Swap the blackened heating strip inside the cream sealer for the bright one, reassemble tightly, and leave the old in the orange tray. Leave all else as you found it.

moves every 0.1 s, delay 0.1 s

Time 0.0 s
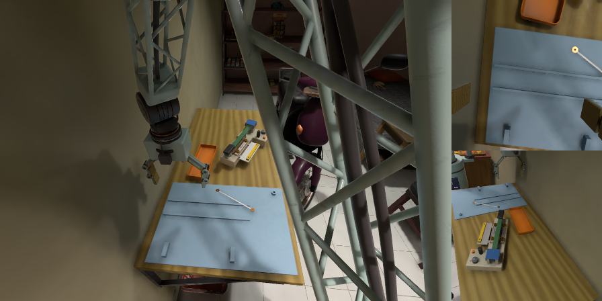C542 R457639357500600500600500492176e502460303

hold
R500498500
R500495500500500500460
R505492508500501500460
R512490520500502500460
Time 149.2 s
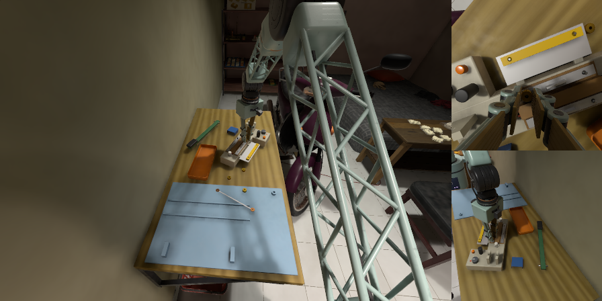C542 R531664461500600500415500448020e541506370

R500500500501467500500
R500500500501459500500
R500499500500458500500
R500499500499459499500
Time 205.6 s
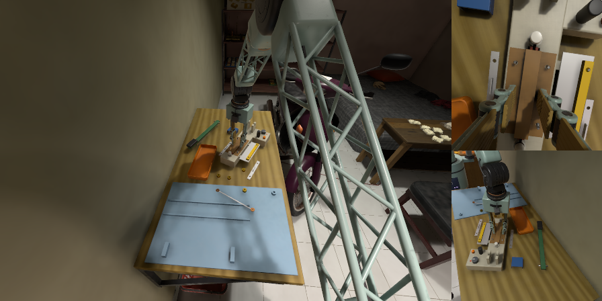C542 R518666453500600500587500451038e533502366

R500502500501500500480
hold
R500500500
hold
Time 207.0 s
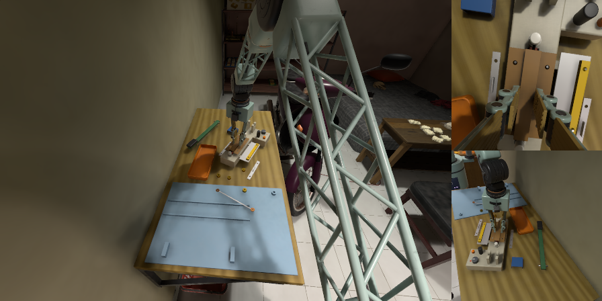C542 R518662453500600501587500451025e533500365

R481481519499500500500
R469489531
R461501540
R458512544
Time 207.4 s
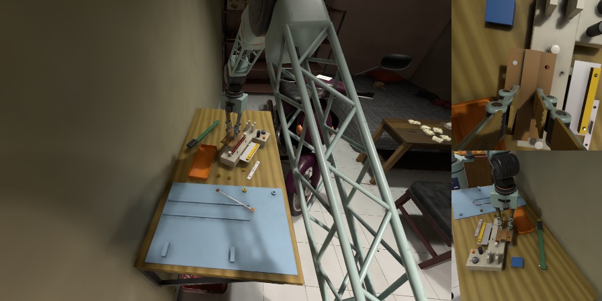C542 R508656462500600499587499451025e529503366

R458520543
R461528540
R465536535
R475541526
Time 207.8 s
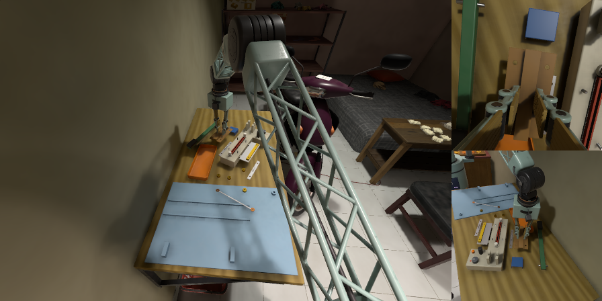C542 R491665479501600497587498451025e519525378

R484541517
R493530508
R498518503
R501508500
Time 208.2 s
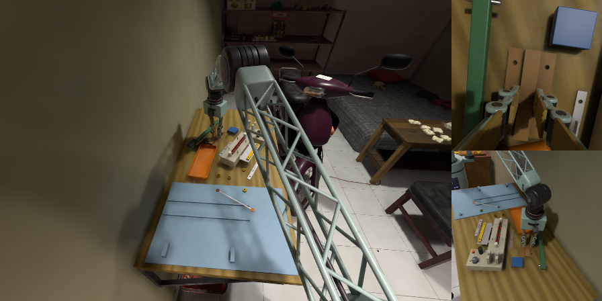C542 R485679485501600499587499451025e514542384

R501504500501500500513
R500502499500500500500
hold
hold
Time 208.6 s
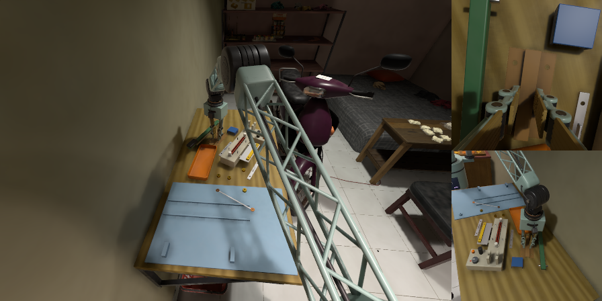C542 R485681485500600500587500451028e514541384

hold
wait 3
R501493500
R502486500500503500488
R509478498500514500500
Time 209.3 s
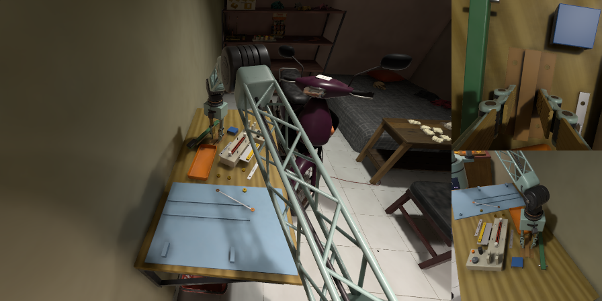C542 R486680485500600500587500451038e514541384

R518475495500525500500
R530472492500532500500
R538471490499534500500
R544473489499536501500
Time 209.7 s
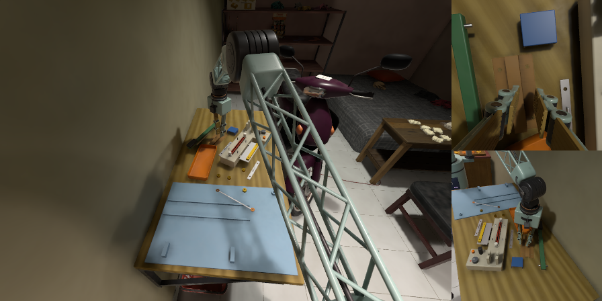C542 R493670483500600501567501426026e519531381

R545476489499538500500
R547478488499539500500
R546482488498538500500
R545486488498537500500
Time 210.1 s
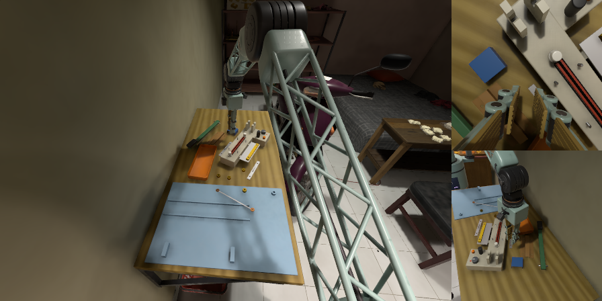C542 R512659479499600502518502402026e531517376

R540491490498535499500
R528499493499533499500
R517505496499529499500
R506506499499517499500
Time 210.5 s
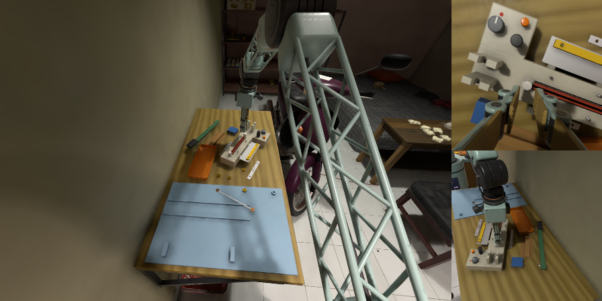C542 R528655474499600501465501406026e540510373

hold
hold
hold
R500506500
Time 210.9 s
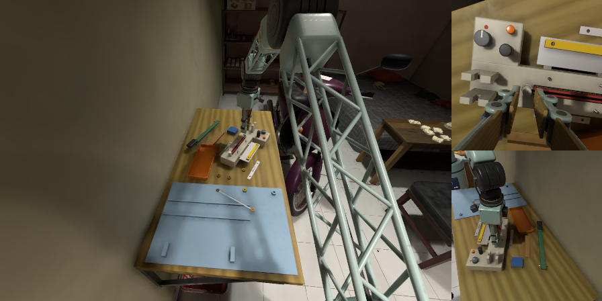C542 R530657474499600500451500413026e541510373

R500513499
R500518500
R500518500
R500511500
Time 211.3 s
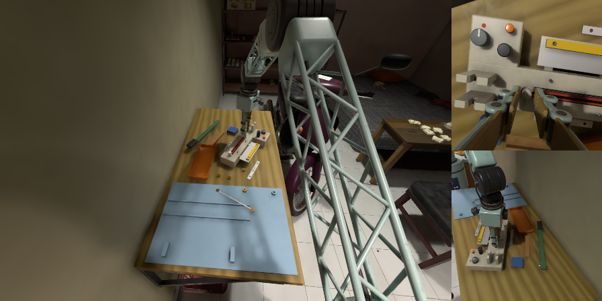C542 R530661474500600500451500413026e541513375

R500506500
R500502500
R500503500
hold
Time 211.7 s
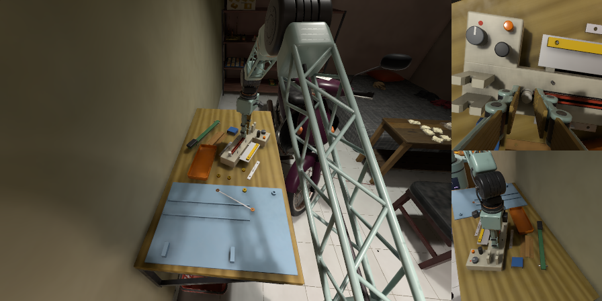C542 R530665474500600500451500413026e541515376

R500502500500501500474
hold
hold
hold
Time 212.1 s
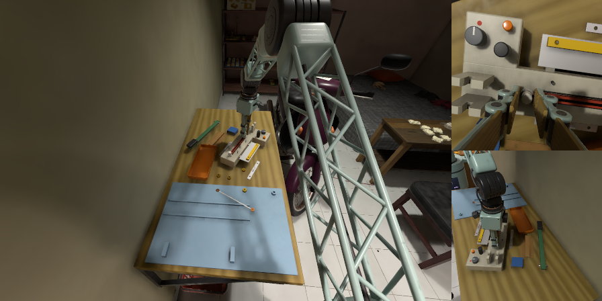C542 R530665474500600500451500413027e541515376

hold
hold
R500501500
R500499500
R500496500
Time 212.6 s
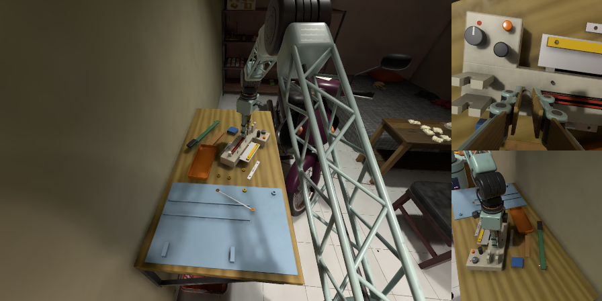C542 R530665474500600500451500413017e541515376

R500494500
R500493500
hold
hold
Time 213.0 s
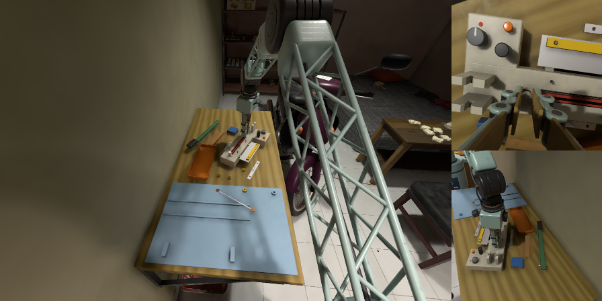C542 R530663474500600500451500413017e541514375

hold
R500494500500499500500
R499489501500496500500
R496487502500486500500
R490490505499476500500
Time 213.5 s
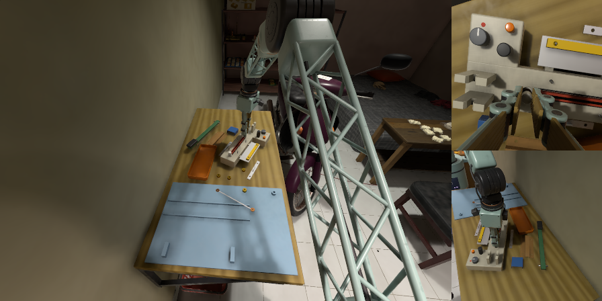C542 R530661474500600501453500412017e541513375

R482494509499469499500
R476499514500466499500
R473507516500464500500
R472513516501463501500
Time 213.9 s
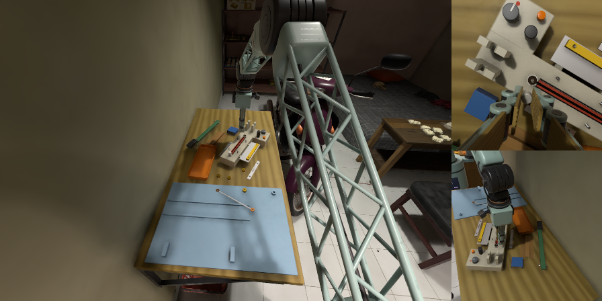C542 R523658478501600499494499400017e537515376

R474521515501462501500
R478525512501462501500
R484530510501464501500
R488531507501465501500
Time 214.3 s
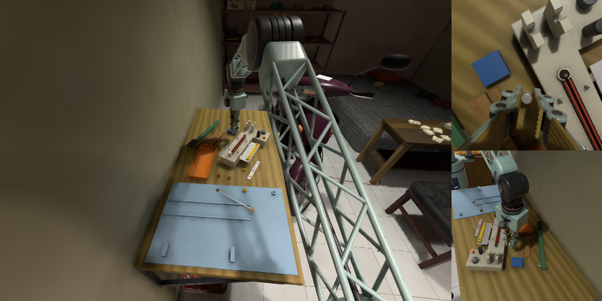C542 R512665484501600499548498412017e530527381

R494528504502467501500
R498524502502471501500
R500518500501482501500
R500513500501493500500
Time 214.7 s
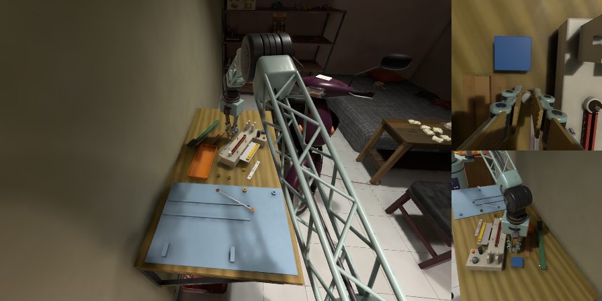C542 R509677486500600500584500445017e528535385

R500507500
R500503500500500500500
R500502500
R500502500500500500511
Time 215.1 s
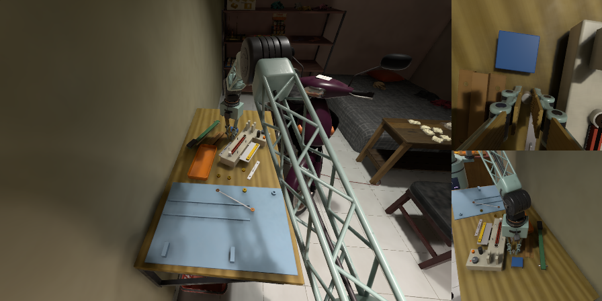C542 R509681486500600500587500451017e527537386

hold
R500501500
hold
hold
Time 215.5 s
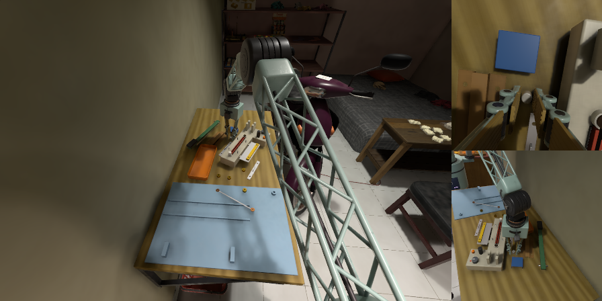C542 R509682486500600500587500451028e527537386

hold
R500491500
R500480499500498500500
R500465495500489500497
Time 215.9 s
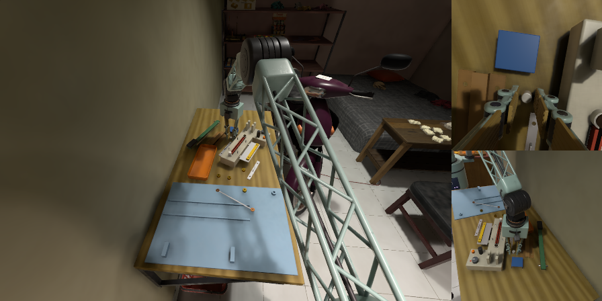C542 R509681486500600500587500451028e527536385

R499458489500479500497
R499457477499473500497
R498461467499471500500
R498470459499469500500
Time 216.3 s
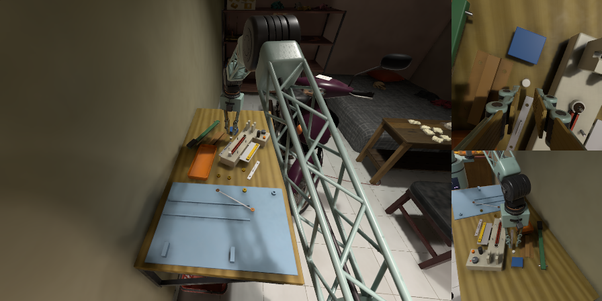C542 R509665481500600501597500476025e528522379

R497476453499468499500
R497483450498467499500
R496488448498467499500
R497494447498467499500
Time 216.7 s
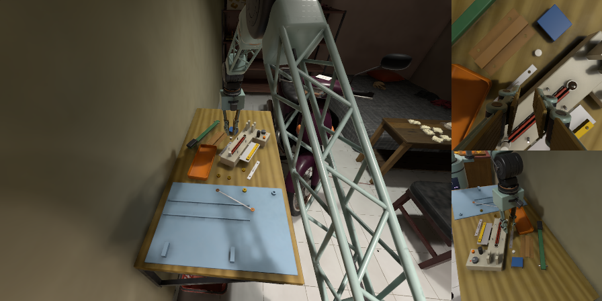C542 R508654462500600502597500523025e528502365

R497499447497467499500
R497504451497468499500
R497509457497470500500
R498511469497472500500
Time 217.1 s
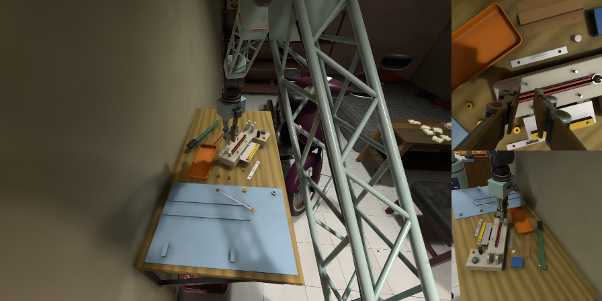C542 R507653440500600502575498566025e527488353

R500511484497476500500
R500508495498486500500
R500503498498495500500
hold
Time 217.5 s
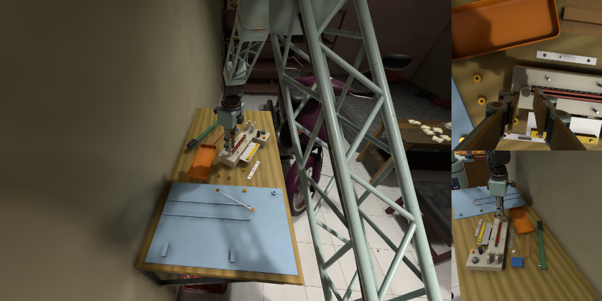C542 R506657431500600501550499587025e526486351

hold
R500507500
R500513500
R500518501
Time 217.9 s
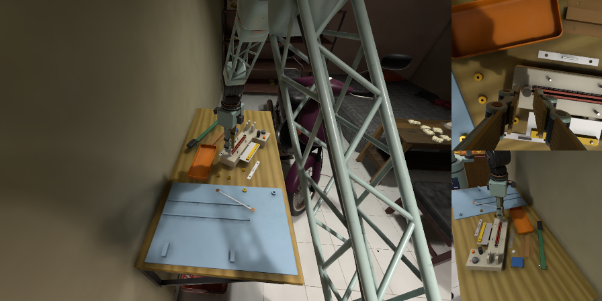C542 R506657431500600500549500587025e526487353

R500517500
R500512500501500500500
R500507500
R500502500
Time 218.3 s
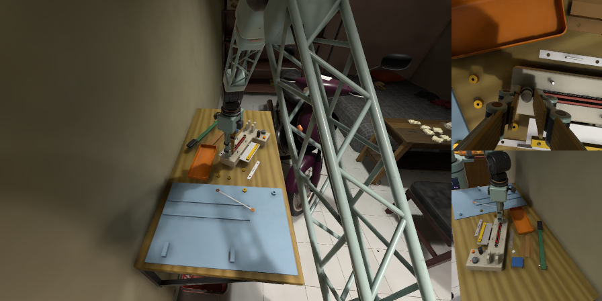C542 R506664431500600500549500587025e525491356

R500502500
R500502500
R500502500500500500475
hold
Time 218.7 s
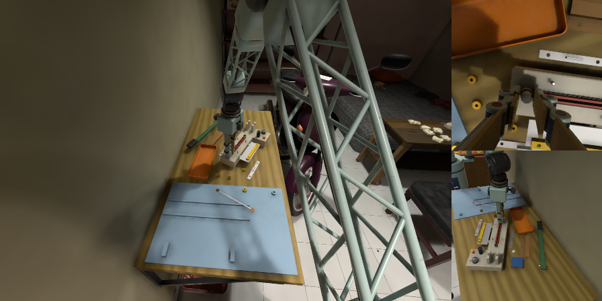C542 R506665431500600500549500587025e525491356

hold
hold
hold
hold
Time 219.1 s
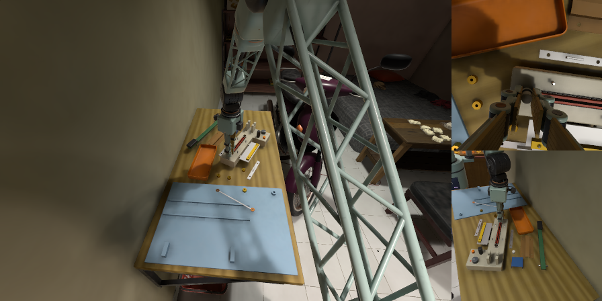C542 R506665431500600500549500587017e525491356

hold
R500501500
R500499500
R500498500
R500497500
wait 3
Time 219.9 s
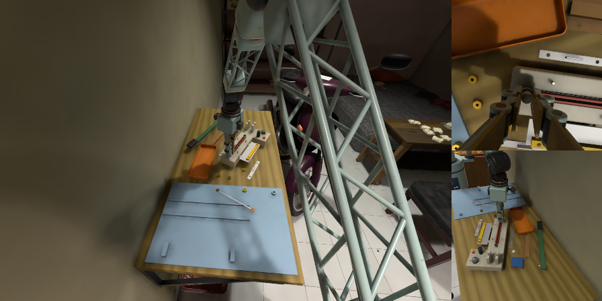C542 R506664431500600500549500587017e525491356

R500500500
hold
hold
R500495500
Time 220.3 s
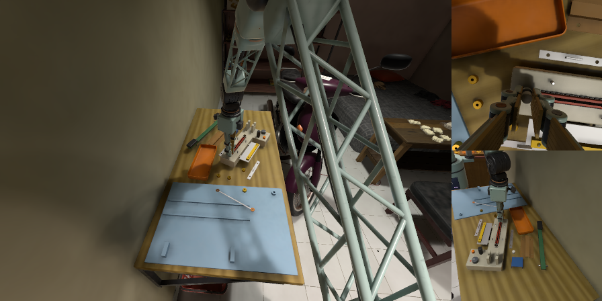C542 R506664431500600500549500587017e525491356

R499489499500503500500
R496484494500514500500
R493485488500526500500
R487493478499533499500
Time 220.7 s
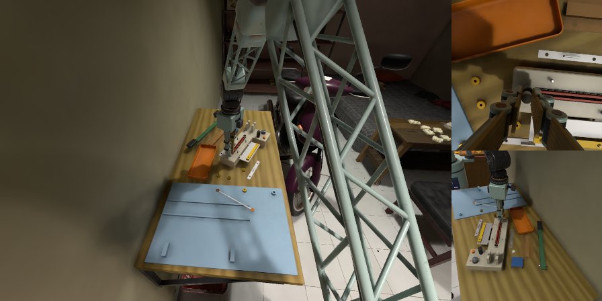C542 R505661430500600500557500582017e525488353

R482506471499535500500
R481522471499536500500
R486532475499537500500
R491539484499535501500
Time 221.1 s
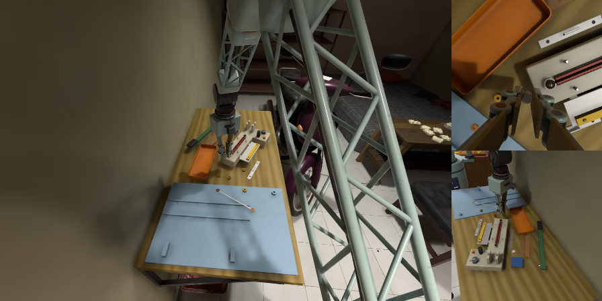C542 R499662420501600501590499544017e520485349

R495538492500531501500
R498529497500519501500
R500520499500507501500
R500511500
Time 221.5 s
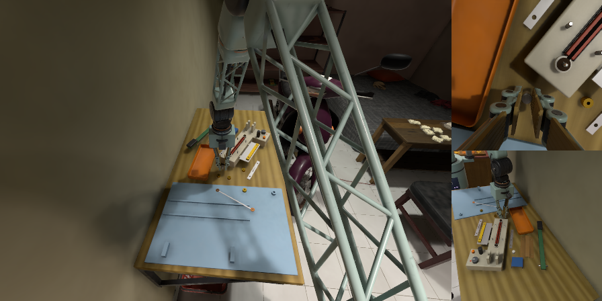C542 R496678415501600500600499502017e516493355

R500507500
R500504500
hold
R500501500
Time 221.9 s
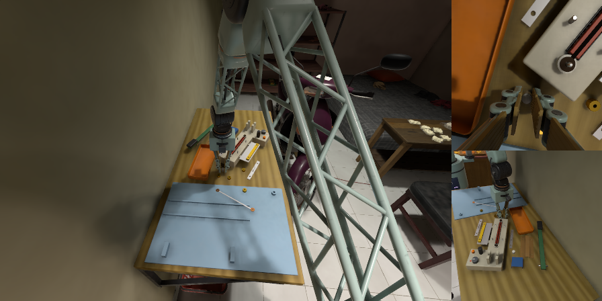C542 R496681415500600500600500502017e516496357

R500502500500501500511
hold
hold
hold
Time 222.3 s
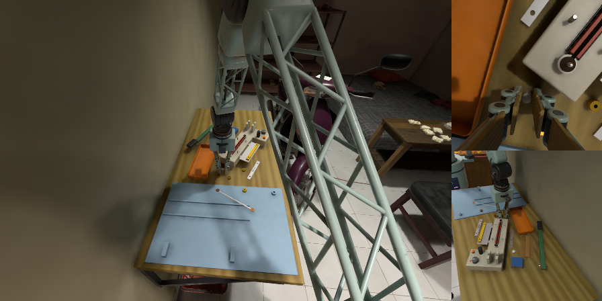C542 R496682415500600500600500501025e516496357

hold
hold
R500492500
R501481500500501500495
